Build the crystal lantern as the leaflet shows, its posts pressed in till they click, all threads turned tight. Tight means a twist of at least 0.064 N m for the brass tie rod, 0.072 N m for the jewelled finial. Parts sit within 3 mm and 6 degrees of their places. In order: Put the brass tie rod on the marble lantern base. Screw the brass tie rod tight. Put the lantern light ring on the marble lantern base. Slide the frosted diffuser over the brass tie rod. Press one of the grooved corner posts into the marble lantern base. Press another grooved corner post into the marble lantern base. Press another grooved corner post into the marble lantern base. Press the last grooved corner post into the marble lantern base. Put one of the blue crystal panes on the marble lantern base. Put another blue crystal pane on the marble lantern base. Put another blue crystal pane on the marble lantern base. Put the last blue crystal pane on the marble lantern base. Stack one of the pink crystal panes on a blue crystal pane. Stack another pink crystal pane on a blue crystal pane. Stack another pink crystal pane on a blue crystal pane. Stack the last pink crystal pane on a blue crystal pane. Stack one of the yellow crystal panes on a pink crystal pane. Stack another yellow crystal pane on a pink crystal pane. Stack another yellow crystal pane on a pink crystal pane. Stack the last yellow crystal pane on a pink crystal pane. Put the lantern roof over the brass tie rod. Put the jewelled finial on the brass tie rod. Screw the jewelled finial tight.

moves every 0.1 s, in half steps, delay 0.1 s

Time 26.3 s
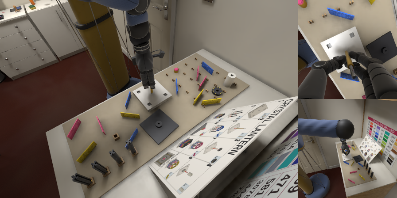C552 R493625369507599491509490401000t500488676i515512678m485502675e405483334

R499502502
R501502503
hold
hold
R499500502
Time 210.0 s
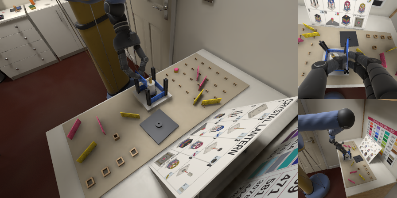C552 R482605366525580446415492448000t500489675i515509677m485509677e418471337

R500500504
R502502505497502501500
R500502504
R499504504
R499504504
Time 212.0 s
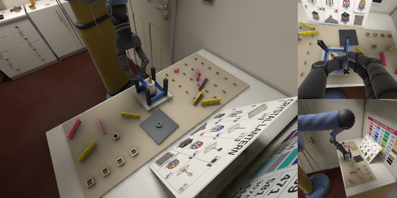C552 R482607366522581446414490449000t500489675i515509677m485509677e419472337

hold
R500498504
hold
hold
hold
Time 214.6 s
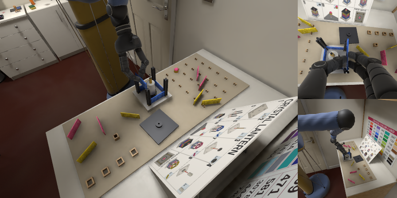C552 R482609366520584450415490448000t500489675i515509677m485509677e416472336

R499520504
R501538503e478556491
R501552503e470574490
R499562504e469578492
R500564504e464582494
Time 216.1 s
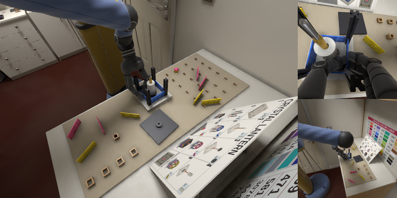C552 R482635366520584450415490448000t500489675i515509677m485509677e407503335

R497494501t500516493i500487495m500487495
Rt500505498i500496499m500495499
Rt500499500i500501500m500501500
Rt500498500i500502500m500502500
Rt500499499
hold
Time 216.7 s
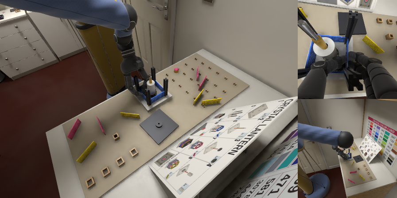C552 R482635365520584450415490448002t500486676i515511678m485510678e406502335

hold
hold
R499484504
R499468504
R499448504
R499436504
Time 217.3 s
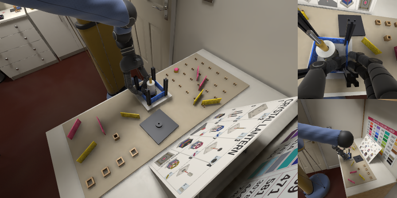C552 R481631365521584450415490448003t500486675i515511678m485511678e406501335

R500428504t500501500i500501500m500502500
R501428503t500499501i500502500m500503500
R501428503i500503500e494452498
R499430504t500498501m500502500e504436500
R497434501499502502500e509430499
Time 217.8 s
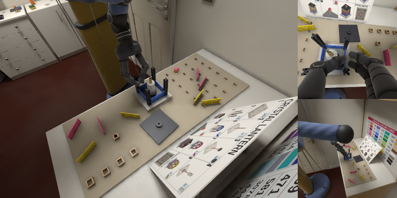C552 R481613365521584450415491448005t500486676i515513678m485513678e404490334

R490444498499504502500t500496500i500503500m500503500e491446501
R478464491500508500500e468472498
R457490483502514501500t500497500e449492497
R433508469504522501500
R418518458504528501500
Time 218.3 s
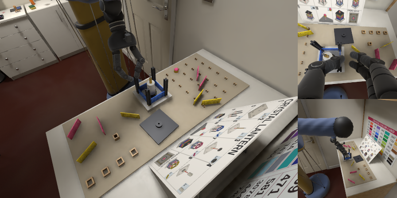C552 R475604362517585450411491455012t500481676i515516678m485516678e401478334

R405526453503530499500m500501500
R401528452503532499500
R400528454502532501500e393520509
R400528454500532500500e399514511
R401528452500532500500
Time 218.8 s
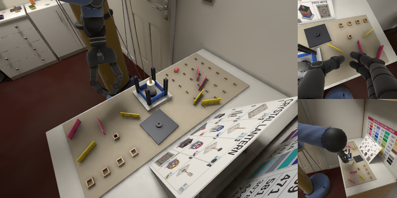C552 R449612349503586450402492481013t500481676i515517678m485517678e375483335

R401528452500532500500
R399530451498534499500
R399528451496534500500
R405528453496530500500e421512525
R413530459496528500500
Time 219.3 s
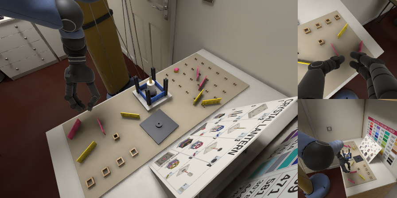C552 R422620335489586450401493511013t500481676i515517678m485517678e351488340

R433530469496522500500e446524522
R451528478496516500500e461524517
R470526488497510501500e475520509
R487518495e485514505
R493514501e489514506
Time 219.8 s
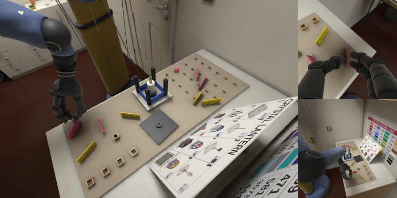C552 R407628328481584450404493526013t500481676i515517678m485517678e340492344

R499508502
hold
hold
hold
R499508504
R499520504
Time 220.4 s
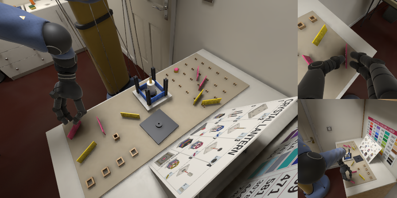C552 R407630328480584450404493526013t500481676i515517678m485517678e339494344

R499530504
R499534504
R499530504e492520503
R499520504499500497500
R498508506
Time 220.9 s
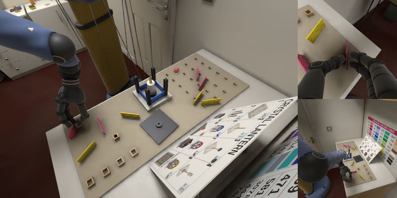C552 R406638328480584450404493526013t500481676i515517678m485517678e342497344

hold
hold
Rt500503500i500497500m500497500
Rt500504500i500496500m500496500
Rm500496500
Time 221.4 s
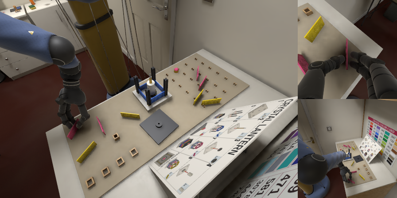C552 R406640328481584450404494526012t500482676i515516678m485517678e341498344

Rt500504500i500496500m500496500
Rt500504500i500496500m500496500
Rt500504500i500496500m500496500
Rt500501500i500496500m500495500
Rt500503499i500498499m500497499
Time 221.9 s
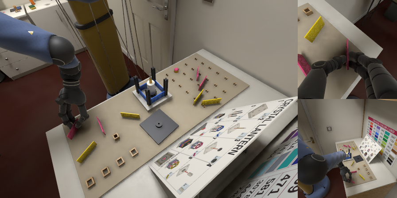C552 R406640328481584450404494526001t500487676i515511678m485511678e340498344

Rt500512494i500492496m500491496
Rt500521489i500486493m500486492
Rt500523488i500484492m500484492
Ri500484493
Rt500521489
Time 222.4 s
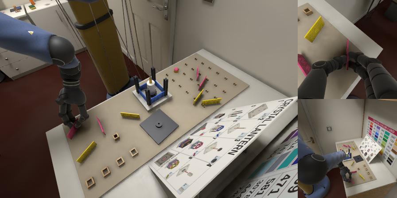C552 R406640328481584450404494526000t500489675i515509677m485509677e340498344

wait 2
R500488504
R500478504
R508476507500498500500
R517476511500494500500
R537472521502488501500
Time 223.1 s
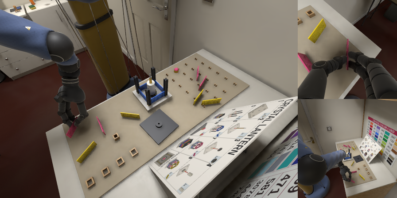C552 R407637329482584450403494525000t500489675i515509677m485509677e339497345

R556466531502482501500
R575458543500478500500
R586452549500474500500
R590450551500472500500e551492480
R590450551500472500500e557492482
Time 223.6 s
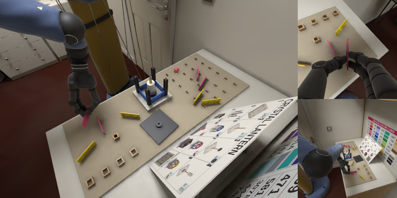C552 R425627338492585448400494506000t500489675i515509677m485509677e347497342

R590450549498472499500e562492484
R590450551498472499500e566490485
R590450551497472501500e571492483
R591450552496472500500e575492485
R591452552496472500500e581488487
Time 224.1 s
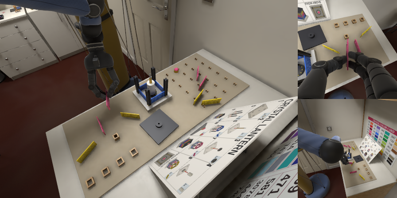C552 R449614349506584447402494480000t500489675i515509677m485509677e367494336

R591450552494472500500e591472487
R588452550494472500500e603444491
R586452549494474500500e617420497
R573466544493478501500e614418507
R561476537495482502500e592428511
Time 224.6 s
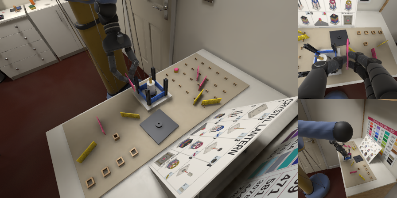C552 R473603361520581445410493457000t500489675i515509677m485509677e397483334

R541496527496488500500e555466509
R525510519498492499500e525500503
R511518511i500483492
R504516506500498500500
R499512504
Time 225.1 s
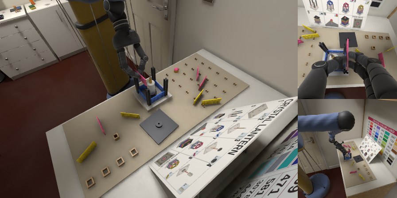C552 R482604366524580445414491450000t500489675i515509677m485509677e415474336

R500504504
hold
hold
hold
hold
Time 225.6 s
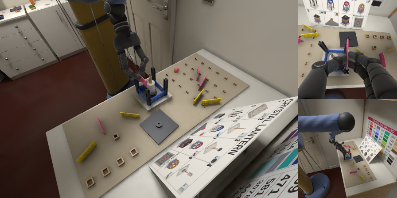C552 R482605366524580445414491449000t500489675i515509677m485509677e416476336

R499498504
hold
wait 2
R498498506
R498502506497500501500
R498504506
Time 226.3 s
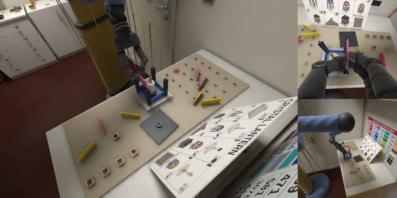C552 R482606366524580445414491449000t500489675i515509677m485509677e415476336

R500504504
R500502504
R499502504
R497500507
R496500509
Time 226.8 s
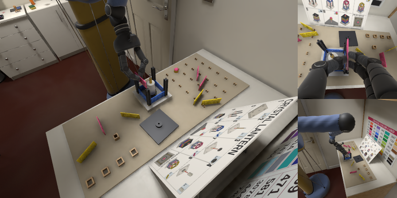C552 R482607366524580444414490449000t500489675i515509677m485509677e417477336

R500498506504500501500
R501498503507500505500
R501500503507500505500
R501502503507500505500
R501502503506500502500
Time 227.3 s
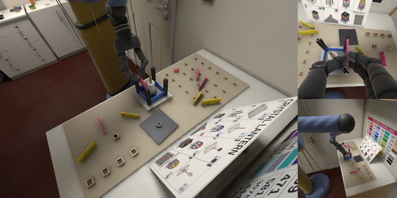C552 R482608366522582447414490449000t500489675i515509677m485509677e415477335

hold
hold
hold
R500506504
R500518504
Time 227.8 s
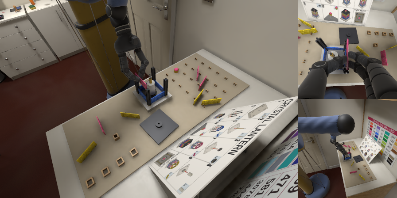C552 R482609366521583449415491449000t500489675i515509677m485509677e412478335

R499534502
R499548502e494532498
R499552504e494538498
R500546504e478550496
R500534504e465552495
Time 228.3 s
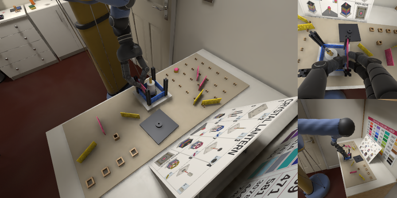C552 R482619365521583449415490449000t500489675i515509677m485509677e414484335

R499522504e466542499
R499516504e472528500
R500510504e478516500
Re485506500
hold
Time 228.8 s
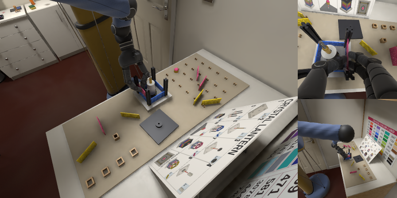C552 R482626365521583449415490449000t500489675i515509677m485509677e411493335

hold
hold
R499496504
R497496503t500516493i500487494m500488495
Rt500505498i500495499m500496499
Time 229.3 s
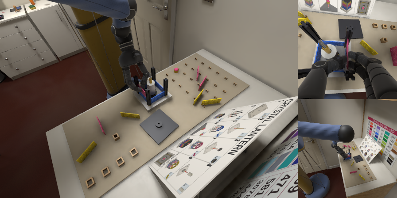C552 R482626365521583449415491449000t500489675i515509677m485509677e410493335

R499496504t500499500i500501500m500501500
Rt500498500i500502500m500502500
hold
hold
Rt500500499i500501500m500501500
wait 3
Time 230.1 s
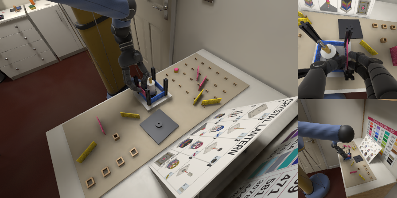C552 R482626365521583449415491449003t500486675i515512677m485512677e410493335

R499482504
R499466504t500501500
R499448504
R499436504
R499428502
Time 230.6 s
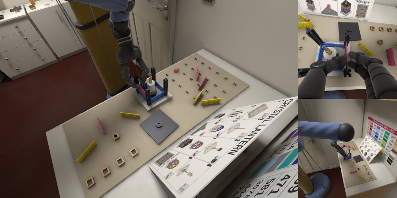C552 R481619365522583449415491449003t500486675i515512678m485512677e408490334

R499428502t500497500i500504500m500504500
R496440499503508499500t500496501m500505500
R492456493509518495500t500496501i500504500
R484476485520532488500e418486495
R477492478527546485500m500501501e396498497
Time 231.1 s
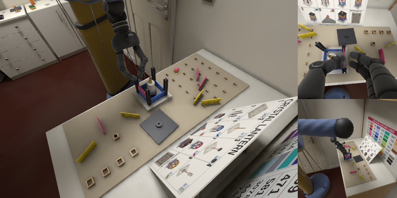C552 R480604364520585452410496456011t500483676i515516677m485516677e402480334

R471504469533558483500e388508500
R468512466535564482500t500499500e386512504
R468514466535568482500e394514507
R468512466534570486500e408510510
R468512466534570490500
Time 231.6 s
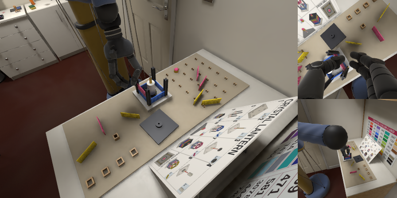C552 R472607355512595470402517513013t500482676i515517678m485517678e378481334

R467514465533572494500
R465516464529574497500
R465516464528574500500
R465516464529574503500e469510507
R467514463527574507500
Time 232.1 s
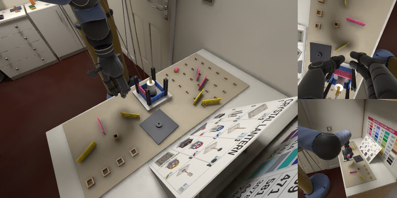C552 R462612346503600492434508575013t500482676i515517678m485517678e363484337

R467516463523576512500
R467516465522576515500
R467516465521574517500
R467516465520574519500
R465518464520572525500
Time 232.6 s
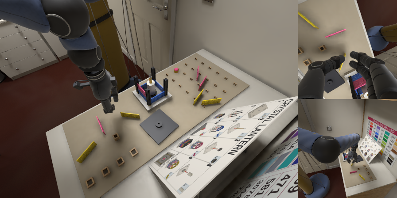C552 R453617337495599515497485599013t500482676i515517678m485517678e360487337

R467516463519572529500e540508492
R467516463515570532500e547506491
R468516466513568533500e547514491
R465518469513566538500e561508492
R470518468511560537500e570508491
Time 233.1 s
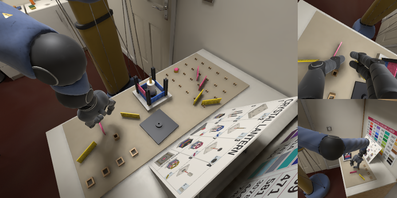C552 R444622327486592537562479575013t500482676i515517678m485517678e368490336

R474522473508550533500e572510492
R480526481507538526500e567512494
R487524490503524519500e555514496
R493520495500512511500e539516498
R496516500e526514500
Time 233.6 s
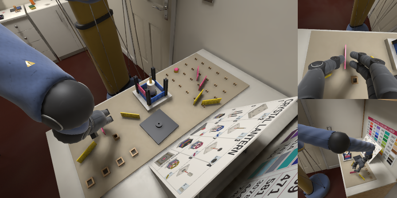C552 R439629321481585550589493546013t500482676i515517678m485517678e382491334

R497508503
hold
hold
hold
R501508503
R501520503
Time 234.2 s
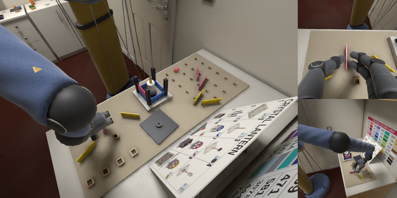C552 R438631321481585550589494545013t500482676i515517678m485517678e384492334

R499532502
R499536502
R499530502
R499520502
hold
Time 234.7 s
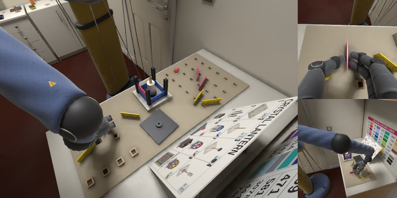C552 R438639321480584550589494545013t500482676i515517678m485517678e388497334

hold
hold
Rt500503501i500497501m500496500
Rt500504501i500496501m500495500
Rt500505500i500496500m500495500
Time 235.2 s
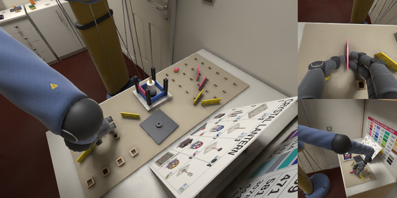C552 R438640321481585550589494545012t500482676i515516678m485517678e388498334

R499500504t500506500i500494500m500494500
Rt500506499i500494499m500493499
Rt500505500i500495500m500493499
Rt500501500i500499500m500497499
Rt500509496i500493497m500490496
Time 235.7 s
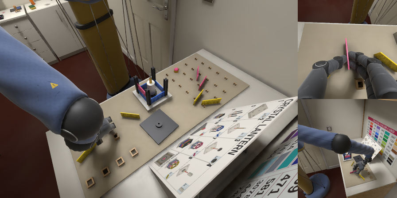C552 R439640321481585550589493546001t500489677i515510678m485514679e388498334

Rt500518490i500486493m500483492
Rt500524487i500482491m500478490
Rt500522488
hold
hold
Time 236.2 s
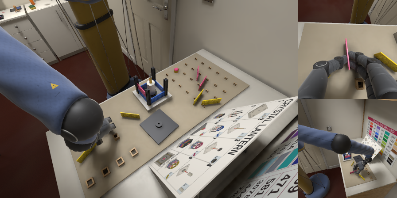C552 R439640321481585550589493546000t500491676i515509678m485513678e388498334

Rt500516492i500486494m500484494
Rt500511495i500490496m500488496
Rt500508497i500493497m500490497
Rt500506497i500494497m500492497
Rt500505498i500495498m500493498
Rt500504498i500496498m500494498
Rt500503499i500497499
Rm500495499
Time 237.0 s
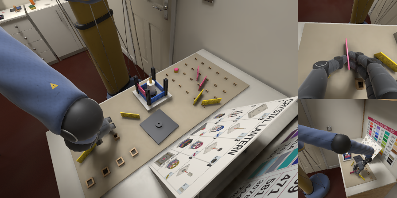C552 R439640321481585550589493546000t500490676i515510678m485513679e388498334

Rt500502499i500498499m500496499
R497498503t500501500i500499500m500499500
R496496505t500499500i500501500m500501500
Rt500498500i500502500m500502500
Rt500497500i500503500m500503500
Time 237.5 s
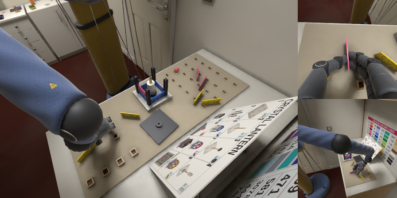C552 R438640321481585550589494545002t500488677i515511678m485514679e388498334

R500496504
Rt500505500i500495500m500494500
hold
Ri500494500m500493499
Rt500505498i500496498m500495498
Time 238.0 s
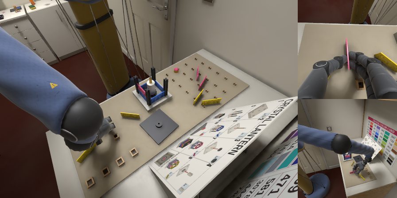C552 R438640321481585550589494545000t500489678i515511679m485513680e388497334

Rt500514493i500489495m500489495
Rt500518490i500486493m500485493
hold
Rt500518491i500485493
R499486504
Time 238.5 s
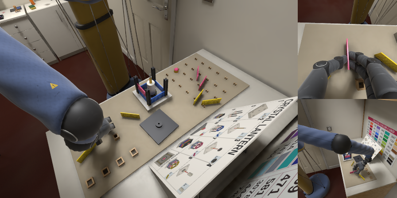C552 R438640321481585550589494545000t500490676i515510678m485511678e388498334

R500474504
R504460506498498499500
R510450513497492497500
R527438535493478495500e498464499
R544434556490464492500e508454497
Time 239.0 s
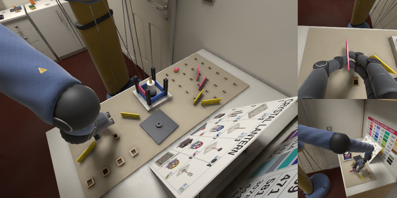C552 R440632322480586547587493549000t500490676i515510678m485511678e384494334

R563436575488452491500t500519491i500484493m500485494
R570444584488444493500t500518491i500485493m500486494
R577450587489440496500t500519491i500484493m500485494
R577454587490438498500t500518491i500485493m500486494e596462502
R575458588491438501500
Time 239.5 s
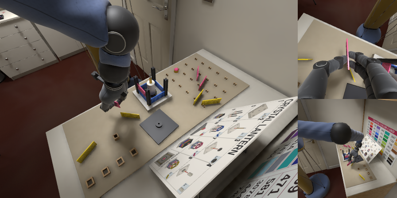C552 R457617341468591525554496584000t500490677i515510678m485511678e391482334

R574458590494440504500
R572460589494440509500
R570460584496442511500e649466532
R565462580497446514500e653456542
R559464573499450514500t500519491i500484493m500485494e653450555
